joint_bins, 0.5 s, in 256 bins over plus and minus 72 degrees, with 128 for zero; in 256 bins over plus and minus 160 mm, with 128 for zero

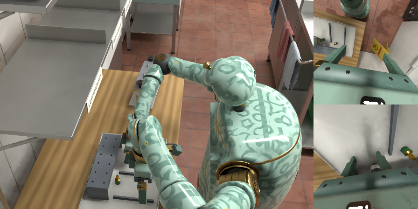R joints 91 35 -109 112 88 -84 109, 448 -134 38, 21 0 -98, 1 100 0, 59. L joints 158 53 -120 126 165 -108 98, 323 231 352, 0 0 -100, 0 100 0, 110. Torso joints 352. Base. Camera 233 870 1221, 7 -75 -66, -99 -11 2

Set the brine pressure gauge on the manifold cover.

123 126 123 145 84 111 165 136 128 128 128 128 128 128 128 255 128 128 128 128
